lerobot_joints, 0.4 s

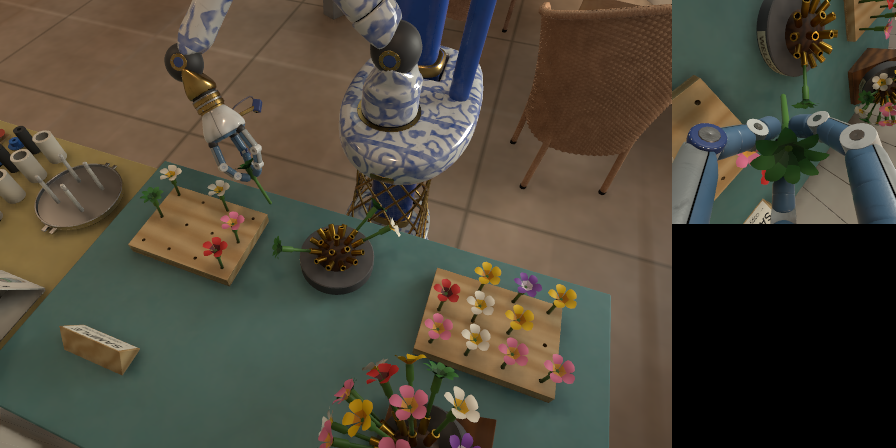R joints 89 40 43 109 15 59 -91, 385 -212 198, 31 61 -73, 75 32 58, 9, tips 0 -12 144, 12 6 144, -11 6 144. Torso joints 565. Base. Camera 905 191 867, -55 -22 -81, -36 93 -1
{"j1.pos": 88.7, "j2.pos": 40.2, "j3.pos": 42.6, "j4.pos": 108.7, "j5.pos": 15.5, "j6.pos": 58.9, "j7.pos": -90.8, "grip.pos": 6, "thumb_x.pos": 0.0, "thumb_y.pos": -11.6, "thumb_z.pos": 144.2, "index_x.pos": 11.7, "index_y.pos": 6.3, "index_z.pos": 144.4, "middle_x.pos": -11.1, "middle_y.pos": 5.8, "middle_z.pos": 144.5, "t1.pos": 564.9, "forward.pos": 0.0, "left.pos": 0.0, "turn_left.pos": 0.0}

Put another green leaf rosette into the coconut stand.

{"j1.pos": 88.7, "j2.pos": 40.3, "j3.pos": 42.6, "j4.pos": 108.6, "j5.pos": 15.4, "j6.pos": 59.0, "j7.pos": -90.8, "grip.pos": 0, "thumb_x.pos": 0.0, "thumb_y.pos": -11.0, "thumb_z.pos": 143.9, "index_x.pos": -1.1, "index_y.pos": 5.2, "index_z.pos": 138.4, "middle_x.pos": 1.1, "middle_y.pos": 4.8, "middle_z.pos": 139.3, "t1.pos": 564.9, "forward.pos": 5.1, "left.pos": 51.1, "turn_left.pos": -0.1}
